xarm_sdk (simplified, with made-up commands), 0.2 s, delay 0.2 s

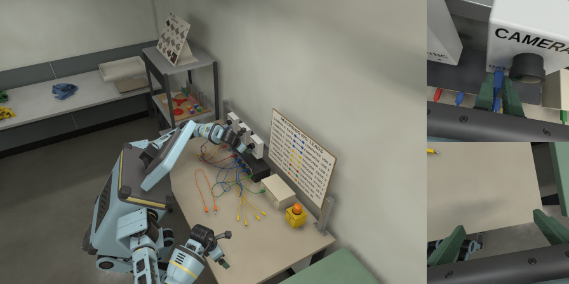R 385 -372 148, 33 9 -94, 26 -97 0, 110. L 697 233 169, 63 16 -76, 24 -97 -1, 15. Base. Camera 270 -1028 1310, 13 77 -63, 98 -20 -4
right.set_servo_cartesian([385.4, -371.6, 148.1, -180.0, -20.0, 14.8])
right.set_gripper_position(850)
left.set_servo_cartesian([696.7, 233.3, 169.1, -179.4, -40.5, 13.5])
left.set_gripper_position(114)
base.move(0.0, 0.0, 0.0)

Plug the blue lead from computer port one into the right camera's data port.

right.set_servo_cartesian([385.0, -371.8, 148.2, -180.0, -20.1, 14.8])
left.set_servo_cartesian([696.1, 232.6, 170.1, -179.4, -40.4, 13.5])
left.set_gripper_position(238)
base.move(-0.1, 0.0, 0.0)
